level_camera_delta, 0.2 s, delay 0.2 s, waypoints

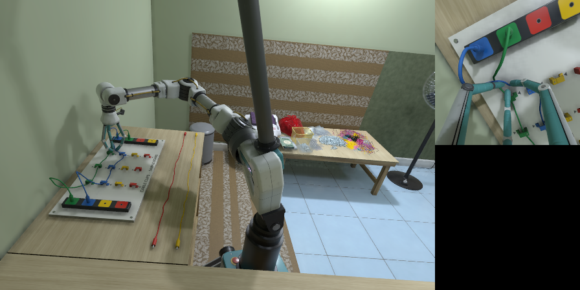R -459 706 1133, 0 100 0, 57 0 -82, 14, tips 0 -14 199, 13 6 200, -11 6 199. Base. Camera 732, 4 49 87, 100 -8 0

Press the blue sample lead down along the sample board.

R505485500500500499518t500490500i506507500m492505500 B500500500
